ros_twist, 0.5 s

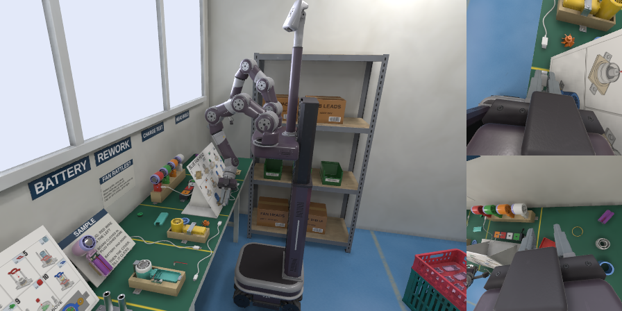R 489 -222 313, 66 30 -68, 26 -95 -17, 39. L 246 321 57, 1 69 -72, 100 -1 1, 15. Base. Camera -45 1506 744, 19 -92 -33, -98 -21 2

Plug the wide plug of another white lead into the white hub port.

right_twist: {linear: {x: -0.048, y: -0.005, z: -0.048}, angular: {x: 0.68, y: 0.25, z: -0.34}}
right_gripper: {position: 0.039}
left_twist: {linear: {x: 0.084, y: -0.219, z: 0.210}, angular: {x: 0.24, y: -0.23, z: -0.25}}
left_gripper: {position: 0.000}
cmd_vel: {linear: {x: 0.000, y: 0.000}, angular: {z: 0.000}}
